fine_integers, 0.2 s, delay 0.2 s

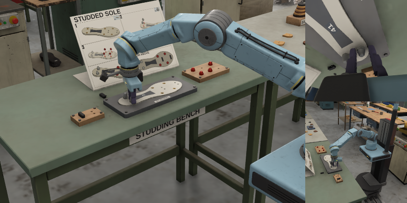R 681 275 919, 0 0 -100, -94 35 0, 26. Base. Camera -480 1065 1608, 71 -54 -45, -62 -79 -3
68124,27509,91905,17924,-25777,43,2571,0,0,0

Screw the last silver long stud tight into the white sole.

68272,28424,91877,26327,-17133,24,2571,1,12,0
